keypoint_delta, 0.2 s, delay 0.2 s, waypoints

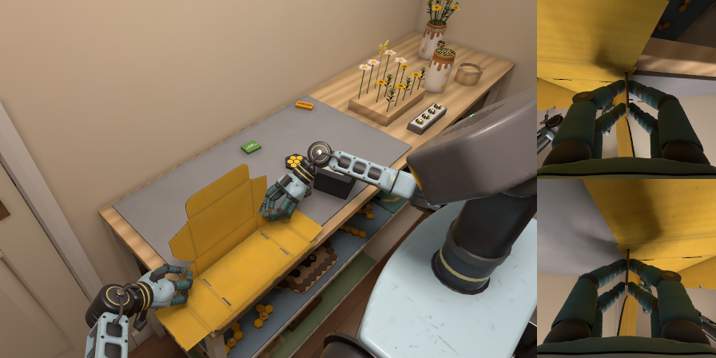R 1 798 702, -65 62 -44, 56 1 -83, 0, tips 18 -4 131, 19 8 130, -19 6 130, -19 -6 130. L -201 798 494, 43 62 66, -83 0 55, 0, tips 19 6 129, 19 -6 130, -19 -5 130, -19 7 131. Base. Camera 846, 0 69 73, 100 0 0

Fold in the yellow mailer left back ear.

R500492484499515531489509527t501526483i500458461m500461467r500541460 L517491501467516499472510509t500474483i500540465m500539465r500457460 B500500500
